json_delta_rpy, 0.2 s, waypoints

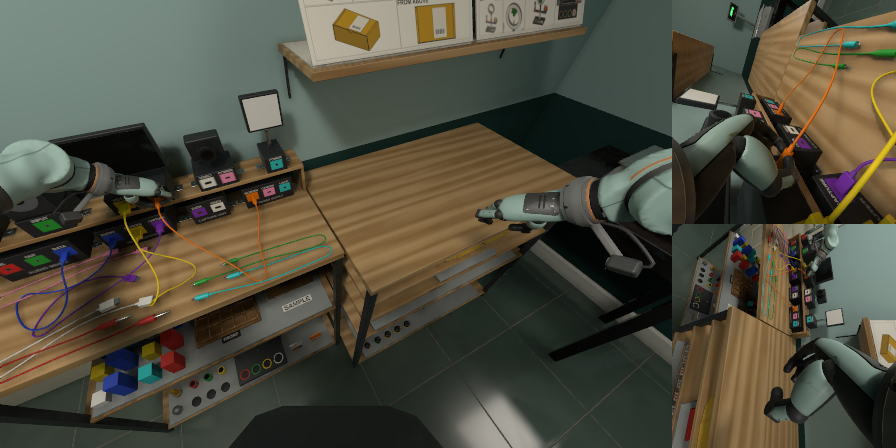R 437 -294 1027, 40 -16 -90, 37 93 0, 14, tips 14 20 91, 14 58 92, 6 36 62. L 578 431 941, 32 14 -94, -39 92 1, 2, tips 16 -29 90, 15 -49 91, 5 -37 53. Base. Head 0 41. Camera 141 0 1366, 66 0 -75, 0 -100 0

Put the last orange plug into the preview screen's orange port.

{"right": {"position": {"x": 0.3, "y": 0.2, "z": -0.2}, "thumb": {"thumb_x": -0.2, "thumb_y": -0.2, "thumb_z": 0.1}, "index": {"index_x": -0.4, "index_y": 0.1, "index_z": 0.0}, "middle": {"middle_x": 0.0, "middle_y": 0.0, "middle_z": 0.1}}, "left": {"position": {"x": 1.1, "y": 1.0, "z": 2.4}, "rotation": {"roll": 0.1, "pitch": -0.1, "yaw": 0.1}, "grip": 0.00, "thumb": {"thumb_x": -0.3, "thumb_y": -7.0, "thumb_z": -3.3}, "index": {"index_x": 1.2, "index_y": 6.7, "index_z": -3.4}, "middle": {"middle_x": 0.0, "middle_y": 0.0, "middle_z": -0.1}}, "base": {"forward": 0.1, "left": 0.1, "turn_left": 0.0}}
